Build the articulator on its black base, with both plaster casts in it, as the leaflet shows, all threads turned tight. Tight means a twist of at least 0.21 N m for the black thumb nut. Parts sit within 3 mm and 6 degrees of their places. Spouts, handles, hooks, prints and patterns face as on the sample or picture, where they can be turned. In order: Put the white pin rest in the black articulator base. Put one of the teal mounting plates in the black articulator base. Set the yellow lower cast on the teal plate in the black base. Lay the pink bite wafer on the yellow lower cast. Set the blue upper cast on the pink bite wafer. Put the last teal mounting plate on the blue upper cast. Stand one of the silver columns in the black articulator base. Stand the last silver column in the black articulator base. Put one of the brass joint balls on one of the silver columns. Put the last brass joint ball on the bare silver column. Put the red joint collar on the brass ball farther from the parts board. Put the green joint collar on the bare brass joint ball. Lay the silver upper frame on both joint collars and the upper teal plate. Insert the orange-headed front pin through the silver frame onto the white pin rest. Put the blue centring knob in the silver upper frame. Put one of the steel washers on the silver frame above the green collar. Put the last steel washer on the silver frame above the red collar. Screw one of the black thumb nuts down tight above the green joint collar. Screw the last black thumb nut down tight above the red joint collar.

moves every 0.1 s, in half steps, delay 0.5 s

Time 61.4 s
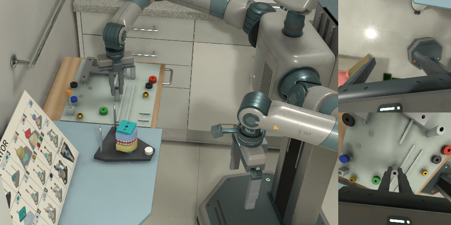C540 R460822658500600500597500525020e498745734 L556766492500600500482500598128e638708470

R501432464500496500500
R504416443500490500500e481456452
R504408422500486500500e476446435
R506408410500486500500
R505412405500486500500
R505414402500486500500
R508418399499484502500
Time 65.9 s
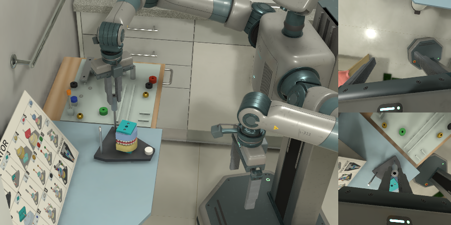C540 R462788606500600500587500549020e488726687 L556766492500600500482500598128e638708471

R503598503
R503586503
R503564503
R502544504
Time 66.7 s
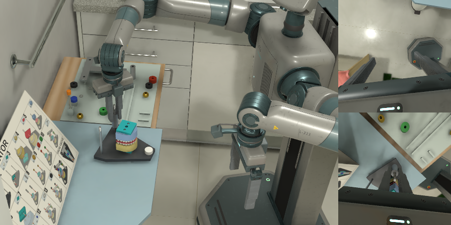C540 R462809606500600500587500549020e486737688 L555766492500600500482500598128e638708471

hold
hold
hold
hold
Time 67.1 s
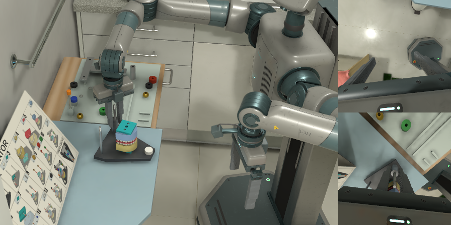C540 R462814606500600500587500549031e486741688 L556766492500600500482500598128e638708471

R500466503
R500434503
R500394503e508442499
R503378505e513428500
R506372518
R507382538
R512416576500498500500
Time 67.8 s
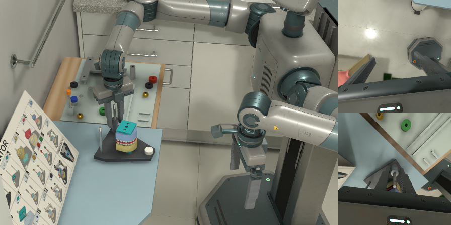C540 R462813606500600500587500549031e486740687 L556766492500600500482500598128e638708471

R516452608
R517486631500496500500
R519504637500496500503
R519516637
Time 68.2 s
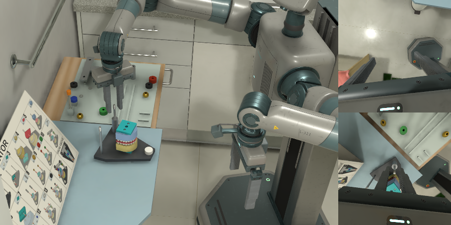C540 R462795606500600500587500549031e487729688 L556766492500600500482500598128e638708471

R521522636501496498500
R519528635501496498500e541524619
R519530635501496498500e548524617
R519536635501496498500e551528612
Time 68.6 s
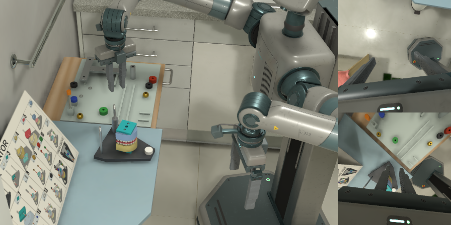C540 R464784622499600500587501550031e490724703 L556766492500600500482500598128e637708471

R520538633e557532609
R520542630501496498500
R519548629500496500500
R518554626
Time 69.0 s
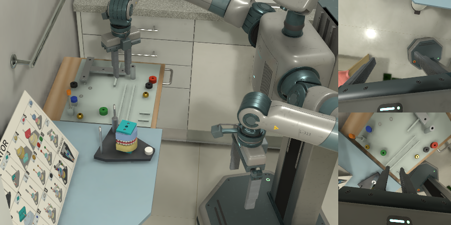C540 R467787645499600500585501552034e496728725 L556766492500600500482500598128e638708470

R517558622500496500500
R515560605
R512560584501496498500
R510552556
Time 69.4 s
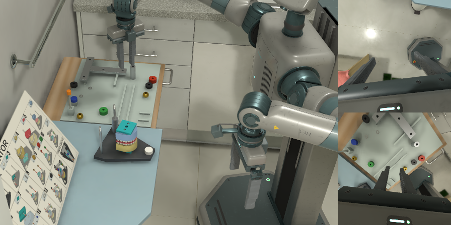C540 R470794667500600500584500554034e506733744 L556766492500600500482500598128e638708470

R507540532e518512518
R504522514
hold
hold
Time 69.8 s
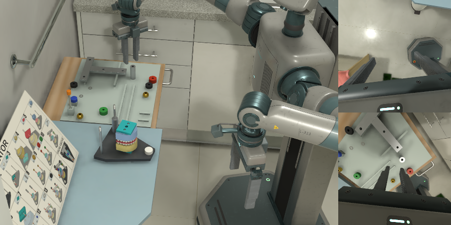C540 R473804688500600499583501556034e518741760 L556766492500600500482500598128e637708470

R502500501
hold
hold
hold
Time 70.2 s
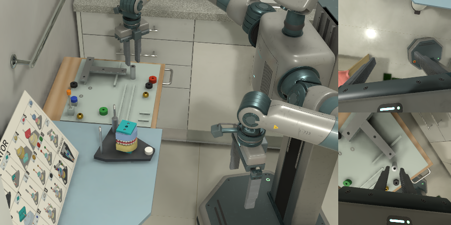C540 R474811695500600500582500557034e522744765 L555766492500600500482500598128e637708470

hold
R501498498
hold
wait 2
R503514500
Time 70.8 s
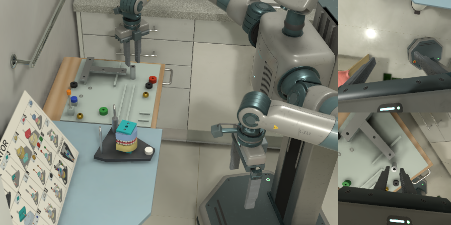C540 R474812695500600500582500557034e523744765 L555766492500600500482500598128e637708470

R503530500
R503544500
R503544500
R502538501
R502526501
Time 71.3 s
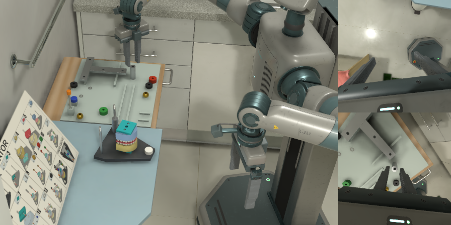C540 R474812695500600500582500557034e522744765 L556766492500600500482500598128e637708470

R502516501
hold
hold
R502498501500500500466
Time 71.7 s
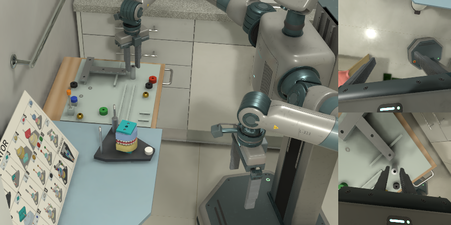C540 R474819695500600500582500557034e522746764 L555766492500600500482500598128e637708470

hold
hold
hold
hold
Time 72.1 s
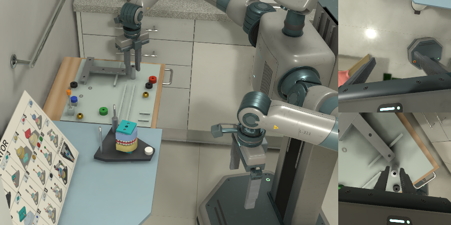C540 R474822695500600500582500557034e522748764 L556766492500600500482500598128e637708470

hold
R500478494
R499458483
R492434457499496502500
R490422428500490500500e452462451
R484418402500484500500e433456427
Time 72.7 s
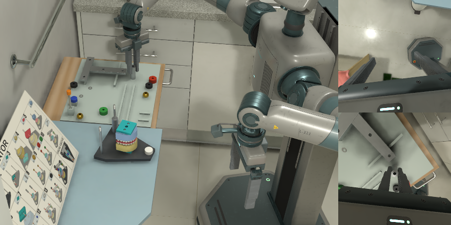C540 R474822695501600500582499557020e522748764 L556766492500600500482500598128e637708470

R481422389500484500500e428454415
R481428381500484500500e427458406
R479434380499484502500e433458403
R480438378500484500500
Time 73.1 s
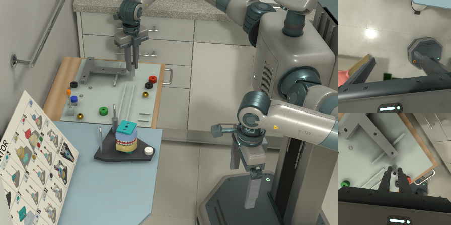C540 R473815691500600500582500558020e520746763 L556766492500600500482500598128e637708470

R479440377499484502500
R479444374499484502500
R479446374499482502500
R479448374500482500500
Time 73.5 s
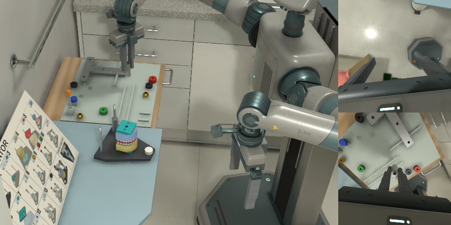C540 R470802672500600500576500565020e509738750 L555766492500600500482500598128e637708470

R479450374500484500500
R478454371499484502500e468468371
R478456371499484502500
R478458371499484502500
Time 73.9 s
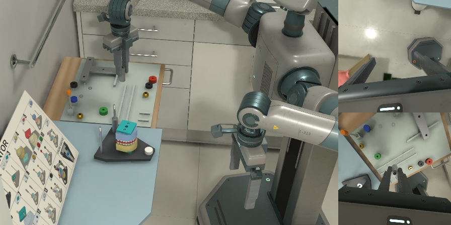C540 R466792651500600500569500572020e498732732 L555766492500600500482500598128e637708470

R478460371499484502500
R478464368499484502500
R478470368499484502500
R477478367499484502500
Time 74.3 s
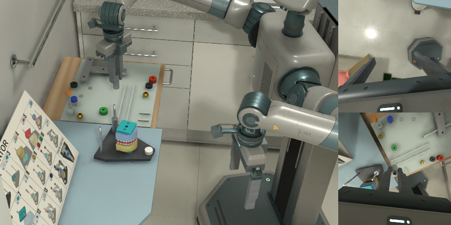C540 R462784628501600501562499579020e491727710 L555766492500600500482500598128e638708470

R477486370499484502500
R480502385497484503500
R484516405497488503500
R488528437499492504500
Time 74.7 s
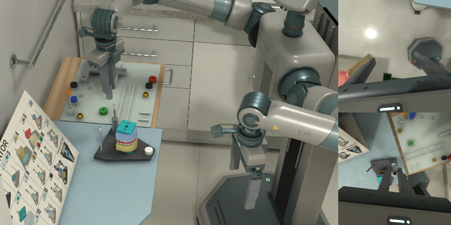C540 R458778606501600501554499584020e489723687 L556766492500600500482500598128e638707470

R495530466499494502500
R496522489
hold
R500500503
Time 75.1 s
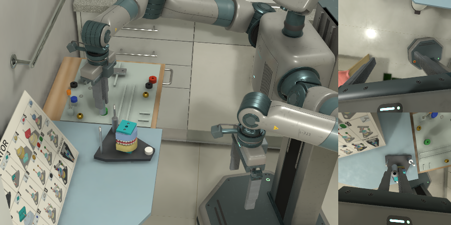C540 R454776584501600500546499589020e491722661 L556767492500600500482500598128e638707471

hold
hold
hold
hold
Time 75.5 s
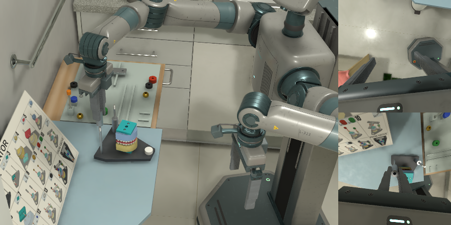C540 R453781577500600500543500590020e493726652 L556766492500600500482500598128e637707471

R503498505
hold
hold
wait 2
R502500501
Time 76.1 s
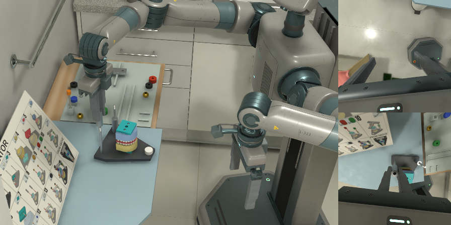C540 R452781577500600500543500590020e493726652 L556766492500600500482500598128e638707471

R503502500
R503508500
R503514503
R502518504
R502518504
R503518503
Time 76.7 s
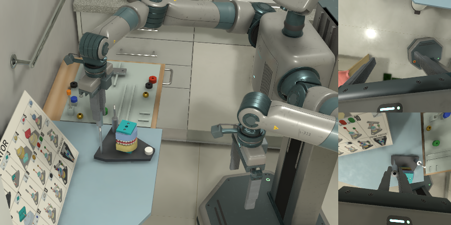C540 R453781578500600500543500590020e493726652 L556766492500600500482500598128e638707471

R503518503
R503518503
R503516503
hold
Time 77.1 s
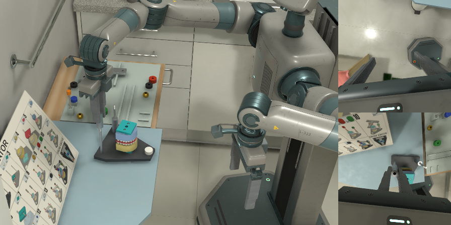C540 R453783577500600500543500590020e492727653 L556766492500600500482500598128e638707471

hold
hold
hold
R502522501
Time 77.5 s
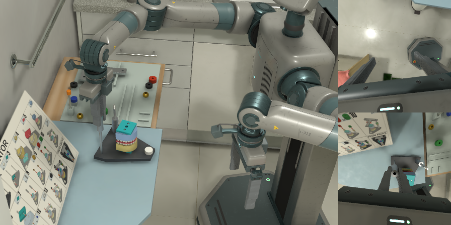C540 R453787577500600500543500590020e492729653 L556766492500600500482500598128e638707471

R502550501
R502582504
R502598504
R502596504
R503586503
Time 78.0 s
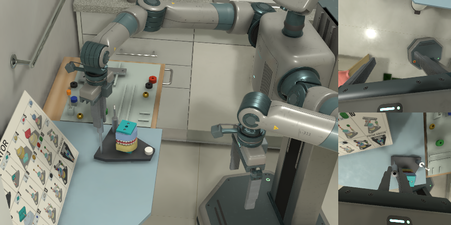C540 R453788577500600500543500590020e491730653 L556766492500600500482500598128e638707471

R502564501
R503544503
R502524501
R502510501500500500511
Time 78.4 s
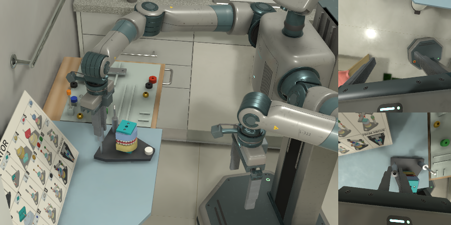C540 R453800577500600500543500590020e490736654 L556766492500600500482500598128e638707471

hold
hold
hold
R502498504
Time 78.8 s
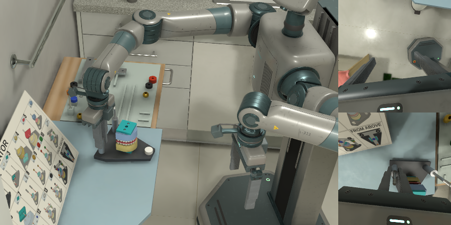C540 R453813577500600500543500590020e489744655 L556766492500600500482500598128e638707471

hold
hold
R503468503
R503434503
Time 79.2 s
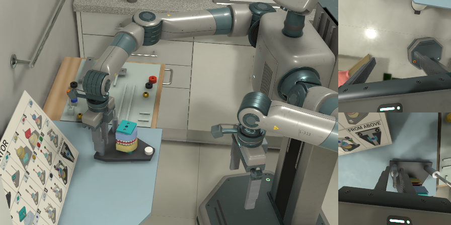C540 R453814577501600500543500590031e489744655 L556766492500600500482500598128e638707471

R502396501
R500378503
R500370506
R496376517
R481418550
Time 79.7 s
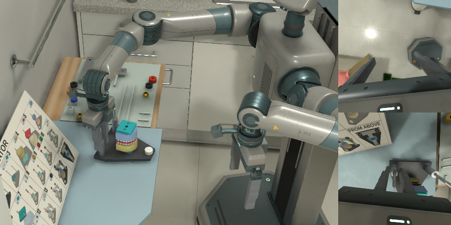C540 R453812578501600500543500590031e489744655 L555766492500600500482500598128e638707471

R464468585e489480559
R452516612
R448538619500500500505
R449550615
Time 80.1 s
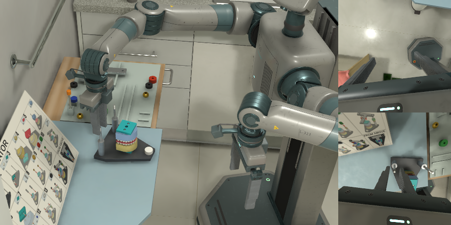C540 R452792578500600500543500590031e490734654 L556766492500600500482500598128e638707471

R452556612
R452560609
R452564609
R453566607
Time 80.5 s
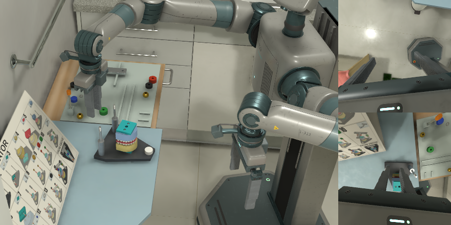C540 R446787591500600500543500590032e489728663 L556766492500600500482500598128e637707470

R456570604
R462568591
R470564575
R478552550
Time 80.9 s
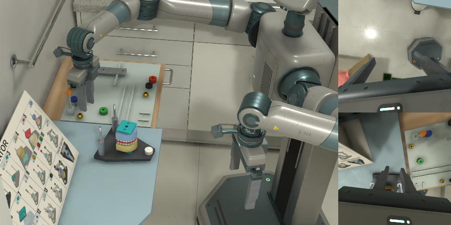C540 R437797610500600500543500590036e486734678 L556766492500600500482500598128e638708470

R488540532
R494522516
hold
hold
